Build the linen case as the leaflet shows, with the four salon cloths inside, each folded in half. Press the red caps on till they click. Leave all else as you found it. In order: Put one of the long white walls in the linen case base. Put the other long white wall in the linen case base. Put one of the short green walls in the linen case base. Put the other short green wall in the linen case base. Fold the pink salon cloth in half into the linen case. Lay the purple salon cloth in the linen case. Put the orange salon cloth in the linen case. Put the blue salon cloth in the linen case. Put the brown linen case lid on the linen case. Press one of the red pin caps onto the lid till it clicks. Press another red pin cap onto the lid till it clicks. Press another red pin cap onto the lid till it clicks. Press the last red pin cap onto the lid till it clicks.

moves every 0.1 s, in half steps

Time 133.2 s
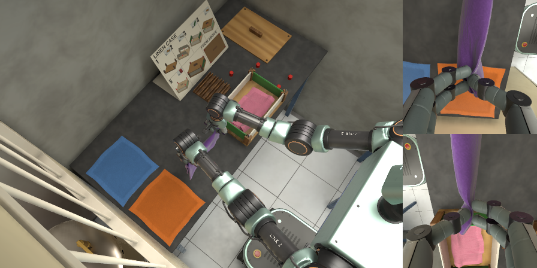C568 R509835393499600501421499561001t500492642i512510645m488510645e581768357 L481835358499600501579502439000t500506642i512494645m488492645e532765296

hold
hold
hold
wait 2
B502499500
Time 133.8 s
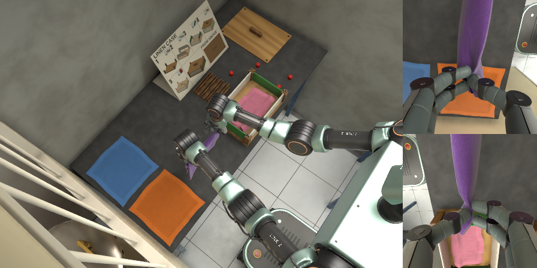C568 R509835393499600501421499561001t500492642i512510645m488510645e581768357 L481835358499600501579502439000t500506642i512494645m488492645e532765296

B509498500
B519495500
B530492500
B538489500
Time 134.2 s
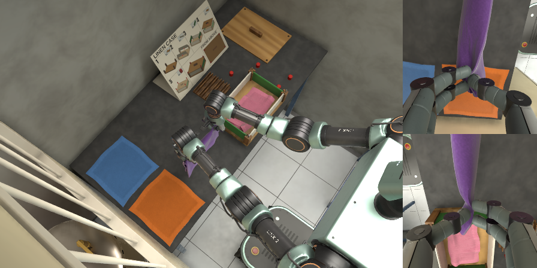C568 R505835398499600501421498561001t500492642i512510645m488510645e576768363 L477835363498600502579502439000t500506642i512494645m488492645e528765302

B546487500
B551486500
B555485500
B556485500
